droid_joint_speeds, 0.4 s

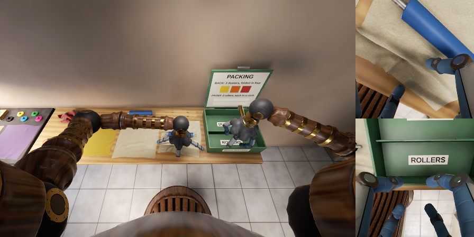R joints 82 72 -108 139 -117 91 15, 436 -317 179, 3 0 -100, -71 -70 -3, 70, tips 0 -45 179, 45 0 179, 0 44 178, -45 0 179. L joints 30 58 -112 112 -128 85 81, 454 -17 23, 0 0 -100, 98 -17 0, 69, tips 0 44 179, 146 0 158, 0 -45 179, -146 0 157. Torso joints 461. Base. Head 0 56. Camera 107 -3 873, 56 0 -83, 0 -100 0

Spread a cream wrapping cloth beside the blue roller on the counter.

[0.00, 0.00, 0.00, 0.00, 0.00, 0.00, 0.00, 0.64, 0.000, 0.000, 0.000, 0.000, 0.000, 0.000, 0.000, 0.000, 0.000, 0.000, 0.000, 0.000, 0.00, -0.02, -0.02, -0.04, -0.02, -0.03, -0.01, 0.64, 0.000, 0.000, 0.000, 0.000, 0.000, 0.000, 0.000, 0.000, 0.000, 0.000, 0.000, 0.000, 0.000, 0.000, 0.000, 0.000, 0.00, 0.00]
